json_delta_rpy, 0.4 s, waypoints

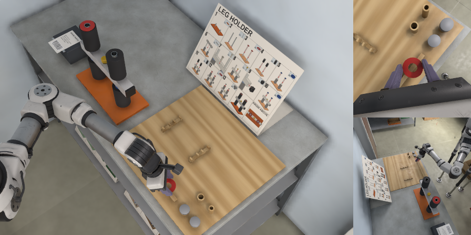R 662 -167 843, 25 -24 -94, -70 -72 0, 50. Camera 324 -583 2039, 37 41 -83, 74 -67 0

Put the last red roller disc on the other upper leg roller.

{"arm": {"position": {"x": 30.9, "y": 106.0, "z": 93.6}, "rotation": {"roll": 0.0, "pitch": 0.1, "yaw": -0.1}, "grip": 0.37}}
